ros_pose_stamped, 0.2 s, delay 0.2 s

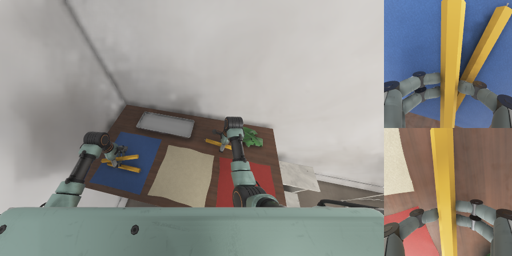R 502 -180 838, 1 3 -100, 94 -35 0, 20, tips 0 -21 129, 12 17 131, -12 16 130. L 416 419 833, 0 0 -100, -99 -12 0, 21, tips 0 21 129, 12 -17 131, -12 -16 130. Base. Head 0 55. Camera 143 9 1558, 56 0 -83, 0 -100 1
right_pose: {position: {x: 0.5019, y: -0.1796, z: 0.8383}, orientation: {x: -0.820, y: -0.571, z: -0.016, w: 0.010}}
right_gripper: {position: 0.0203}
right_thumb: {thumb_x: 0.0000, thumb_y: -0.0209, thumb_z: 0.1294}
right_index: {index_x: 0.0115, index_y: 0.0167, index_z: 0.1312}
right_middle: {middle_x: -0.0115, middle_y: 0.0163, middle_z: 0.1305}
left_pose: {position: {x: 0.4157, y: 0.4190, z: 0.8329}, orientation: {x: 0.747, y: -0.664, z: 0.002, w: 0.000}}
left_gripper: {position: 0.0208}
left_thumb: {thumb_x: 0.0000, thumb_y: 0.0214, thumb_z: 0.1294}
left_index: {index_x: 0.0115, index_y: -0.0166, index_z: 0.1305}
left_middle: {middle_x: -0.0115, middle_y: -0.0164, middle_z: 0.1305}
base: {forward: 0.0000, left: 0.0000, turn_left: 0.000}
head: {pan: 0.001, tilt: 0.959}

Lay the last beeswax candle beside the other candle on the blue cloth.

right_pose: {position: {x: 0.5018, y: -0.1797, z: 0.8386}, orientation: {x: -0.820, y: -0.571, z: -0.016, w: 0.010}}
right_gripper: {position: 0.0051}
right_thumb: {thumb_x: 0.0000, thumb_y: -0.0186, thumb_z: 0.1279}
right_index: {index_x: 0.0115, index_y: 0.0144, index_z: 0.1305}
right_middle: {middle_x: -0.0115, middle_y: 0.0139, middle_z: 0.1297}
left_pose: {position: {x: 0.4075, y: 0.4035, z: 0.8313}, orientation: {x: 0.680, y: -0.733, z: 0.001, w: 0.003}}
left_gripper: {position: 0.0062}
left_thumb: {thumb_x: 0.0000, thumb_y: 0.0185, thumb_z: 0.1279}
left_index: {index_x: 0.0115, index_y: -0.0143, index_z: 0.1299}
left_middle: {middle_x: -0.0115, middle_y: -0.0140, middle_z: 0.1297}
head: {pan: 0.002, tilt: 0.959}
